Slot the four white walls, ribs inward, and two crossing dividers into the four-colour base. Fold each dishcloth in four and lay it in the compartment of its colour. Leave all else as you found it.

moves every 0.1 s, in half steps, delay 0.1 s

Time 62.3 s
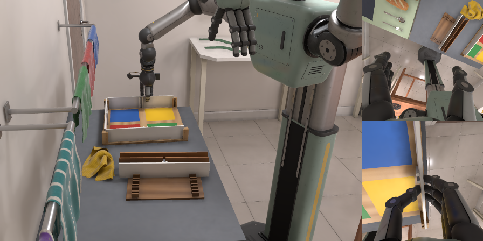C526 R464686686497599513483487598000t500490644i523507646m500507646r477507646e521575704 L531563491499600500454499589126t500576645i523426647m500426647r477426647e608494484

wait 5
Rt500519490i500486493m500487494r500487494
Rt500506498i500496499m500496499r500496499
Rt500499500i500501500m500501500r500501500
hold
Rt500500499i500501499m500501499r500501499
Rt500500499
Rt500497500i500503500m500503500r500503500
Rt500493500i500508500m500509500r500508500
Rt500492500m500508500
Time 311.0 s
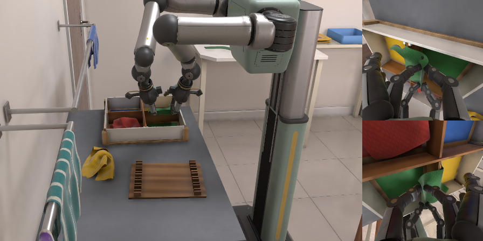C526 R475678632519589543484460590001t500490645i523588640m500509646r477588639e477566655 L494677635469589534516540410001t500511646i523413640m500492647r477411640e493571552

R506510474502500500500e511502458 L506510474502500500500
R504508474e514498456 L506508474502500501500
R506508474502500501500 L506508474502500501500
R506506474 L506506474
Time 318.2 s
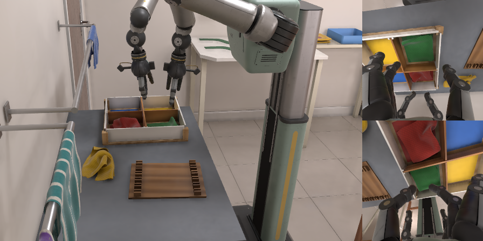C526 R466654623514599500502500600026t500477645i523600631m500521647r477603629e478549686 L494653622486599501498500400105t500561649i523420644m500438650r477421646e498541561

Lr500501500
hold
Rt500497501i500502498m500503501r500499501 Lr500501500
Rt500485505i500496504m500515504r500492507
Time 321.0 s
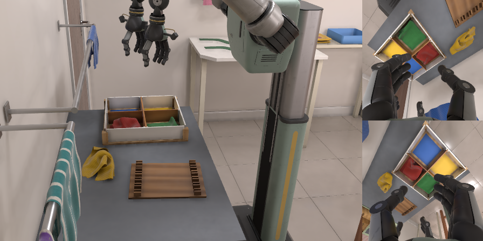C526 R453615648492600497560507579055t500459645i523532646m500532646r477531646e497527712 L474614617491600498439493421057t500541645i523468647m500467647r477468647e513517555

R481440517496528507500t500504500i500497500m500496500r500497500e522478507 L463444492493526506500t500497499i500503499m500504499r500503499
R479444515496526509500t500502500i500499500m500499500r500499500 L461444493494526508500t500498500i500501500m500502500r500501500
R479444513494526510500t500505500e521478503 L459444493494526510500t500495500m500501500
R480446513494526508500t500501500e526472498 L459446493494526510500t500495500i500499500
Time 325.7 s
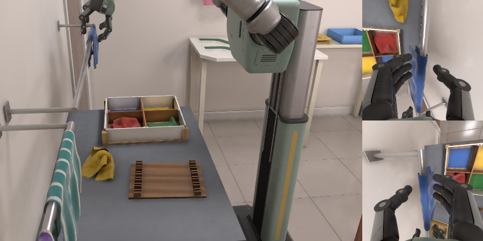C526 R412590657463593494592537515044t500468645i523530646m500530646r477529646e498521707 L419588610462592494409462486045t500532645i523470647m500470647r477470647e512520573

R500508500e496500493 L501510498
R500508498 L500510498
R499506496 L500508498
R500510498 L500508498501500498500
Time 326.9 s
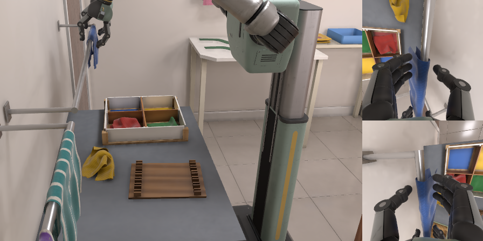C526 R410596657465593494592536515044t500468645i523530646m500530646r477529646e496523705 L417594610464593494408464485045t500532645i523470647m500470647r477470647e508525574

Rt500501500i500499500m500499500r500499500 Lt500499500i500501500m500501500r500501500
Rt500504500i500496500m500496500r500496500 Lt500495500i500505500m500505500r500504500
Rt500505500m500495500r500495500 Lr500505500
Rt500505500i500495500m500495500 Lt500495500i500505500m500505500r500505500
Rt500505500i500496500m500495500r500495500 Lt500495500i500505500m500505500r500505500
Rt500505500i500496500m500496500r500496500 Lt500495500i500505500m500505500r500505500
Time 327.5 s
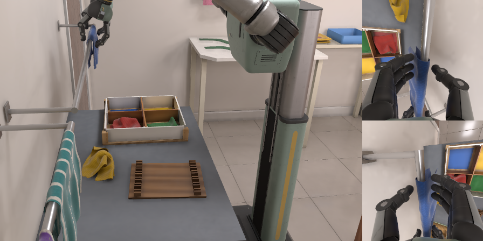C526 R410596657465593494592536515037t500471645i523526646m500526646r477526646e496523705 L417594610464593494408464485037t500528645i523474647m500474647r477474646e508525574

Rt500505500i500496500m500495500r500496500 Lt500495500i500505500m500505500r500505500
Rt500505500i500496500m500496500r500496500 Lt500495500i500505500m500505500r500505500
Rt500505500i500496500m500496500r500496500 Lt500495500i500505500m500505500r500505500
Rt500505500i500496500m500496500r500496500 Lt500495500i500505500m500505500r500505500
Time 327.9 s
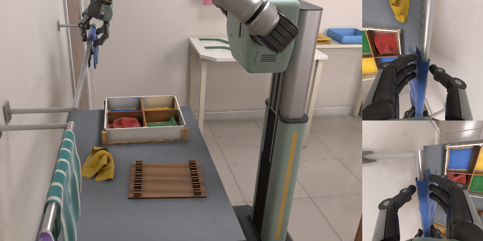C526 R410596657465593495592536515025t500477645i523521646m500520646r477521646e496523705 L417594610464593494408464485025t500522645i523480647m500480647r477480646e508525574

Rt500505500i500496500m500496500r500496500 Lt500495500i500505500m500505500r500505500
Rt500505500i500496500m500495500r500496500 Lt500494500i500505500m500505500r500505500
Rt500505500i500496500m500495500r500496500 Li500505500m500505500r500505500
Rt500506500i500496500m500495500r500496500 Lt500498499i500506500m500506500r500505500
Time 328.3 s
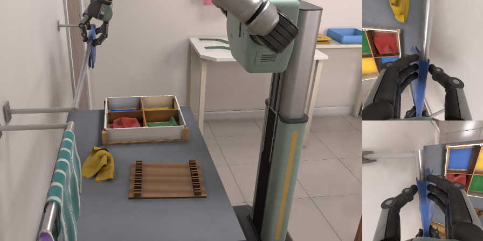C526 R410596657465593494592536515017t500481645i523517646m500516647r477516646e496523705 L417594610464593494408464485017t500520646i523484647m500485647r477485647e508525574

Rt500501500i500495500m500494500r500495500 Li500507499m500507499r500506499
Rt500501499i500494500m500493499r500494500 Li500508499m500508499r500507499
Rm500492499r500494500 Li500508499m500508499r500507499
Ri500493499m500497499r500493499 Li500508499m500508499r500507499
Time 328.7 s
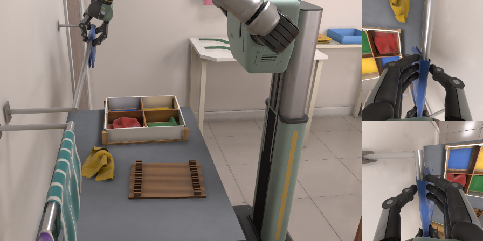C526 R411596657465593495592536515017t500480646i523515647m500515648r477514648e497523705 L418594610464593494408464485016t500522646i523487648m500488648r477488647e508525574

Ri500492499r500492499 Lt500496499i500503498m500503498r500508499
Ri500492499r500494499 Lt500496499m500503498r500508499
Rt500506498i500496498m500495498r500495498 Lt500494498i500506498m500506498r500504498
Rt500510497i500494497m500493498r500493497 Lt500491497i500509498m500508498r500506497
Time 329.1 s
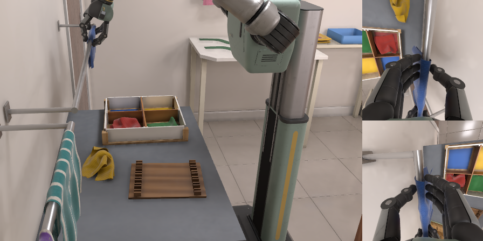C526 R411596657465593495592536515017t500479646i523513648m500513648r477512648e496523705 L418594610465593494408464485016t500523646i523488648m500489648r477490649e508525574

Rt500513495i500492496m500492497r500492496 Lt500488496i500510497m500510497r500507496
Rt500512496 Li500510496r500508496
L499500496t500488496
hold
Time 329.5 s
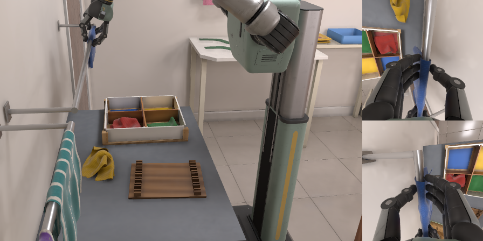C526 R411596657465593495592536515015t500480646i523513648m500513647r477513648e496523705 L418594610465593494408464485015t500522646i523489648m500489648r477489648e508525574

hold
hold
R500496498 L499498496
hold
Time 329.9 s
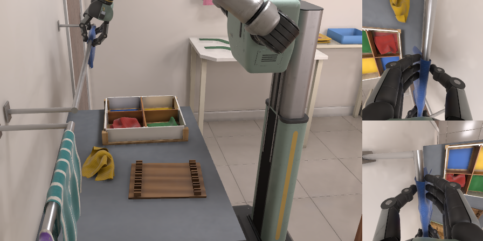C526 R411596657465593495592536515015t500480646i523513648m500513647r477513648e496523705 L418594610465593494408464485015t500522646i523489648m500489648r477489648e508525574

R500494498 L501496496
L501494498
R501492498
R501490498r500491497 L501492498
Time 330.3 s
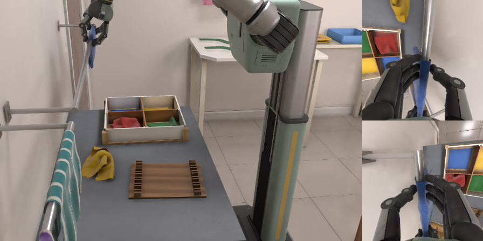C526 R411596657465594495592535515015t500480646i523513648m500513647r477513648e496523705 L418594610465593494408464485015t500522646i523488648m500489648r477489648e508525574

R501490498
R501488498 L503490497
R503488497
R503488497 L503490497
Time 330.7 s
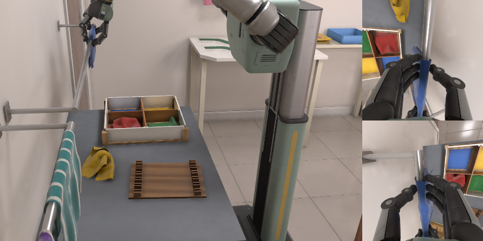C526 R411596657465594495592535515015t500480646i523514648m500513647r477513648e497523705 L418594610465593494408464485015t500522646i523488648m500489648r477489648e508525574

R503488497 L503488497
R503488497
L503488495
R501492498
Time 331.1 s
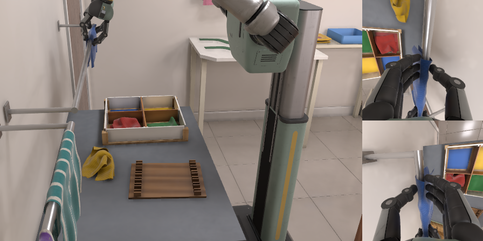C526 R411595657465593495592535515015t500481645i523513648m500513647r477513648e497522706 L418593610465593494408464486015t500522646i523488648m500489648r477489648e509524574

Rt500508497i500494498m500493498r500493497 L501492496
R498500499t500503499i500497499m500496499r500495498
R498500499t500502500 L497500497
Rt500503499i500498499m500497499r500496499 L497502497
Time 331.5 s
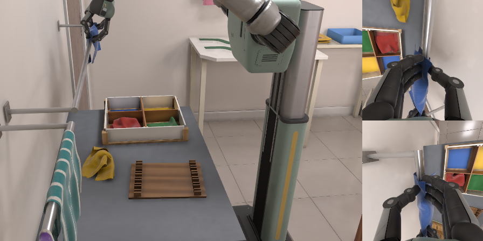C526 R412593658464593494592536515004t500487643i523508646m500508646r477509646e497522706 L419591610464593494408464485006t500516644i523493646m500492647r477493646e509524574

R500498498t500504499i500497499 L497500497
R500496498t500505498m500496499r500495498 L497498497
R501494498 L499496496
R501492498 L501496496i500505499
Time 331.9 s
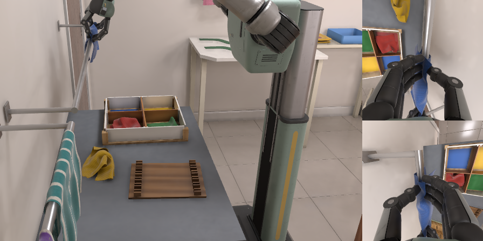C526 R412593658465593494592536515003t500487643i523507645m500508646r477508646e497522706 L419591611465593494408464485003t500514643i523494646m500493647r477494646e509523574

R503492497i500498500m500495499r500496499 L503494495m500506498
R506492499t500504499 L503492497t500497499
R506490499 L505490497r500502500
R506490499i500499500r500498500 L506490499
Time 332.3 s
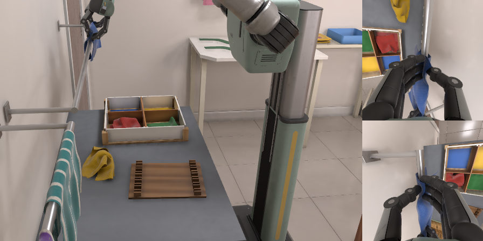C526 R412592657465593494592536515001t500489643i523505645m500507646r477504645e498521706 L419590610465593494408464485000t500513643i523497646m500495647r477496645e510523574

Rt500504498i500498499m500495498 Lt500496499m500505498r500502500
R506496499
Li500501500
Rt500504499i500499500 Li500502500m500506498
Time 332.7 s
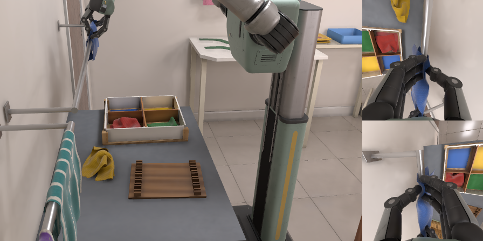C526 R412591658465593494592536515001t500489643i523504645m500508647r477502645e499521706 L419589610464593494408464485000t500513643i523499645m500495647r477497645e510522574

Lt500496499
Lr500502500
Rr500499500
Rt500505498i500499500m500494498 Lt500495498r500502499
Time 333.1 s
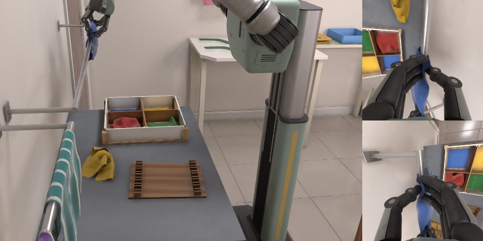C526 R412590658465593494592536515001t500489643i523503645m500508647r477502645e499521706 L419589610464593494408464485000t500513643i523500645m500495647r477498645e510522574

Li500502499m500507497
Lr500502499
hold
Rr500499500
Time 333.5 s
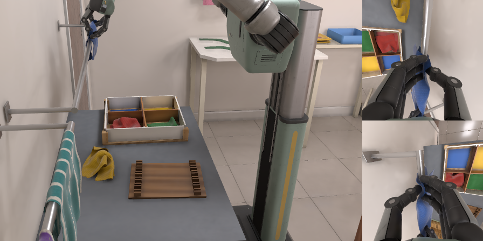C526 R412590658465593494592536515000t500490643i523503645m500508647r477501645e499521706 L419589610464593494408464485000t500512643i523500645m500495647r477499645e510522574

hold
hold
Ri500499500
hold
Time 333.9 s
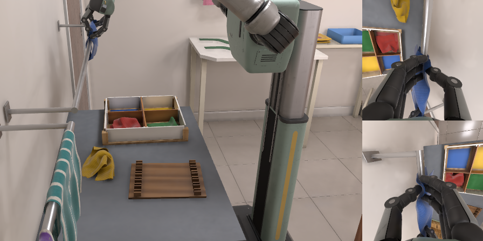C526 R412590658465593494592536515000t500490643i523503645m500508647r477501645e499521706 L419589610464593494408464485000t500512643i523501645m500495647r477499645e510522574

hold
Rm500493498
Ri500499499
L505498497
R506494499 L508496498
R510490498499500502500i500499500 L512492497500500502500
R516486498499502504500 L516488498501500504500
R521482501499502506500 L520482499499500506500
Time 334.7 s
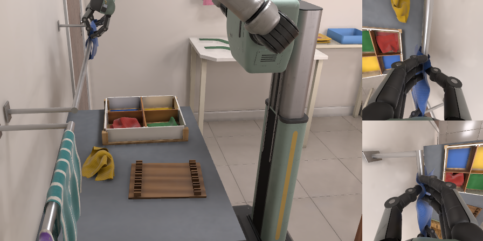C526 R413590658464593494592536515000t500490643i523502645m500508647r477501645e499520707 L420588611464593494408464485000t500512643i523501645m500495647r477499645e511521573

R525478500499500506500 L525478500500500508500
R531478501500500508500 L531478499500500508500
R537478499500500508500 L539478499499500506500
R545480498499500506500 L544480496499500506500
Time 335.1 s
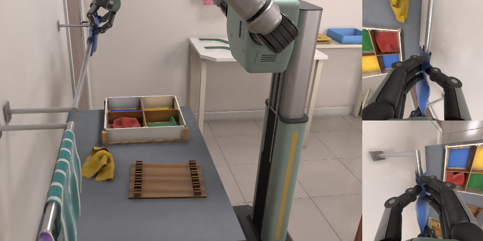C526 R418586658459591494590541514000t500490643i523502645m500508647r477501645e503519712 L425584611459591494410458486000t500512643i523501645m500495647r477499645e514516568

R548484495499500504500 L548486493
R550490492499500502500 L550492492500500502500
R549494490 L549494490500500502500
R549496488500500502500e517494512 L549496488
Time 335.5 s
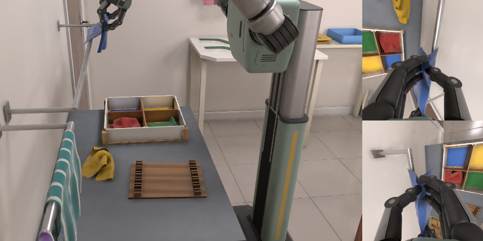C526 R427583658456589493588545514000t500490643i523502645m500508647r477501645e508519718 L434581611456589493412455486000t500512643i523501645m500495647r477499645e518511561

R548502485e516494506 L548502485
R546508479e507496503 L547508481500500500500
R541512474 L539514474
R534518471500502498500 L532518470500502498500e507496468
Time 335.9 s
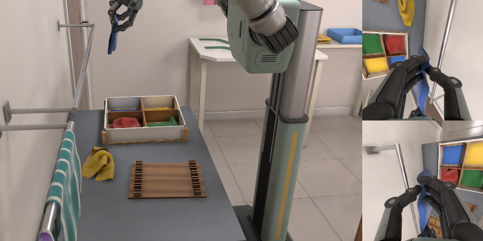C526 R437583655454589493588546514000t500490643i523502645m500508647r477501645e512517720 L444582608455589493412454486000t500512643i523501645m500495647r477499645e521508553

R529524468499502496500 L527524467
R525526465 L523528466501502496500
R520528464501500496500 L519530467
R518532465501502496500 L516532465501502496500
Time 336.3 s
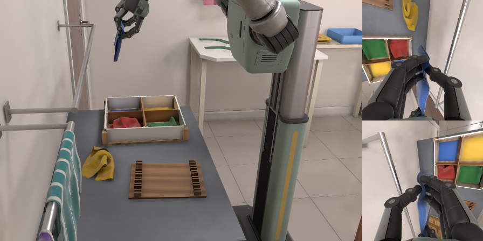C526 R443588650456589493588545512000t500490643i523502645m500508647r477501645e510517718 L450586602456589494412455487000t500512643i523501645m500495647r477499645e522508545

R518532463501502496500 L514532464
R516530463 L512532464499502496500
R514530466499502496500 L512532464499502496500
R515530468499502496500e480500468 L513530466501500496500
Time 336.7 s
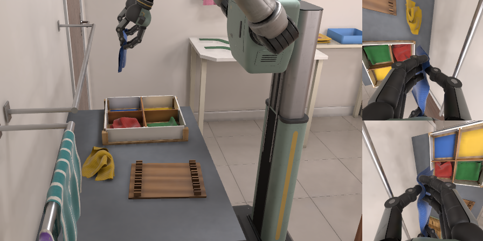C526 R447596641458591495590542512000t500490643i523502645m500508647r477501645e505517712 L453594594458591495410458488000t500512643i523501645m500495647r477499645e521511537

R514530466 L513530468
R515530468501500498500 L513530466500502498500
R515530468501502496500 L513532466501502496500
R514530466499502496500 L513532466501502496500e500514473
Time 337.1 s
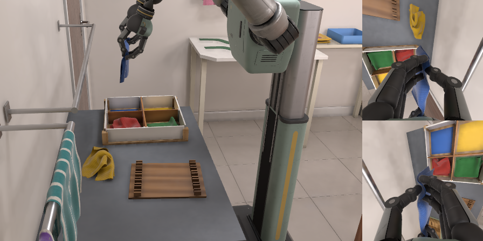C526 R450603634460592495591540511000t500490643i523502645m500508647r477501645e501517705 L455602587460592495409460489000t500512643i523501645m500495647r477499645e521514530

R514532466499502496500 L513530466499502496500
R514530466499502496500 L513530468499502496500
R515528468 L513530466501502498500
R515530468500500498500 L513532466501502498500
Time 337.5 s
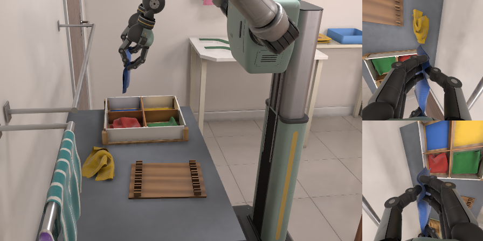C526 R452610626463593496592537509000t500490643i523502645m500508647r477501645e496519697 L457609579463593496408463490000t500512643i523501645m500495647r477499645e521517524

R515530468501502496500 L511530469501502496500
R514532466501502496500 L511532467
R515530468499502496500e484510459 L513532466499500496500
R515530468499502496500 L513532468499502496500
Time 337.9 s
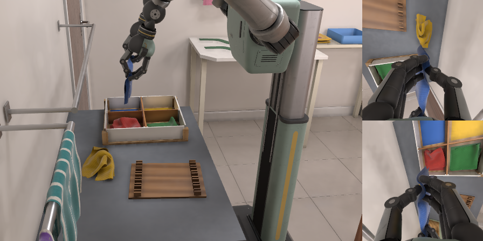C526 R455617619466594497593535508000t500490643i523502645m500508647r477501645e492521689 L459616572466594497407465491000t500512643i523501645m500495647r477499645e522521517

R513530470 L511530469
R515532468500500498500 L513530468501502498500
R515530468501502496500 L513530468501502496500
R515530468501502496500 L511532469e504516481
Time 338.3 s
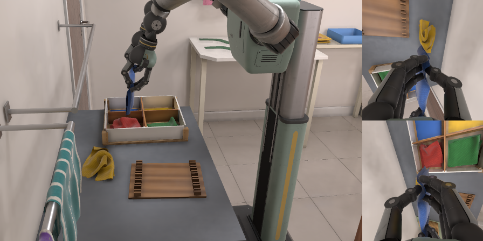C526 R458624612468595497594532507000t500490643i523502645m500508647r477501645e489524680 L461624565468595498406468492000t500512643i523501645m500495647r477499645e523526511

R513530468499502496500 L511532469499502496500
R513530470 L511530469
R515532470499502496500 L511530471501502496500e503532470
R515530468 L511530471e504542464
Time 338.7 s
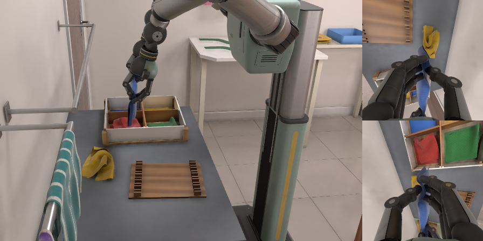C526 R461631605470596498595530506000t500490643i523502645m500508647r477501645e486528672 L463631557471596498405470494000t500512643i523501645m500495647r477499645e524529506

R511526471500500498500 L510528471500502498500e503536470
R512524474501500498500 L510524473500502498500
R510520481500502498500 L508518480500500498500
R509516487500502498500 L509516486500500498500e501524485
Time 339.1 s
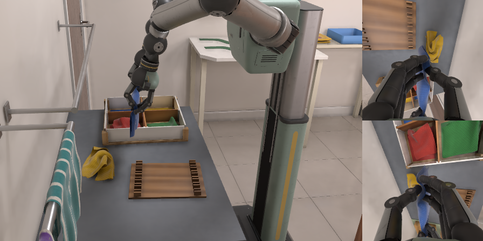C526 R463637598473596498596527506000t500490643i523502645m500508647r477501645e485532664 L465637551473596499404473495000t500512643i523501645m500495647r477499645e526537499

R508510492 L506510492e501526485
R505506495 L503506495e500522490
L502502500500500500500e497514495
hold
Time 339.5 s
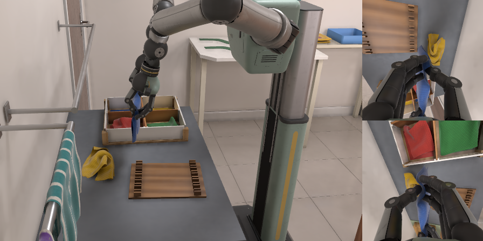C526 R464641595474596499596526505000t500490643i523502645m500508647r477501645e484535660 L466641548474596499404474495000t500512643i523501645m500495647r477499645e527541496

hold
hold
L502498501
hold
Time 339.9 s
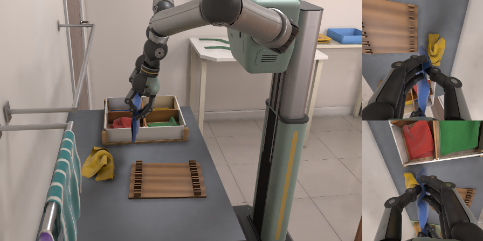C526 R465641595474596499596526505000t500490643i523502645m500508647r477501645e484535660 L466641548474596499404474495000t500512643i523501645m500495647r477499645e527542496

hold
R501500506 L501496506
hold
R501498504
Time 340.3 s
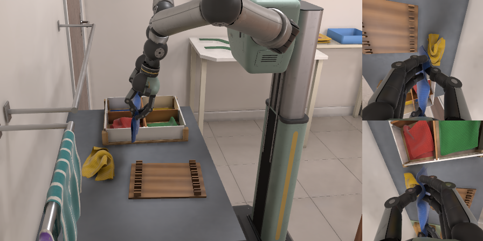C526 R464641595474596499596526505000t500490643i523502645m500508647r477501645e484535660 L466641548474596499404474495000t500512643i523501645m500495647r477499645e527542496

hold
hold
B500501500
B500509500
B500522499
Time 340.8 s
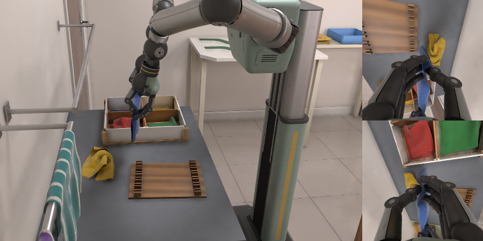C526 R464641595474596499596526505000t500490643i523502645m500508647r477501645e484535660 L466641548474596499404474495000t500512643i523501645m500495647r477499645e527542496

B499535499
R504500489502500500500 L504502489502500500500 B499545500
B499551500
B499552499
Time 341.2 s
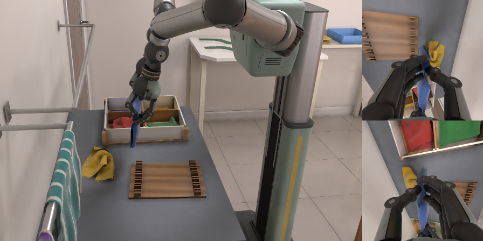C526 R466641583474597498596526505000t500490643i523502645m500508647r477501645e486535647 L468641535474597499404474495000t500512643i523501645m500495647r477499645e529542482

B499547499
B499538499
B499527500
B500514500
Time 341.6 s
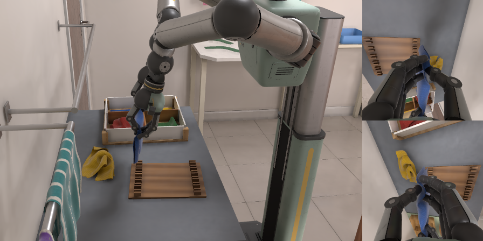C526 R470641562474597500596526505000t500490643i523502645m500508647r477501645e490535627 L472641515474597500404474495000t500512643i523501645m500495647r477499645e532542462

hold
hold
hold
L503498497
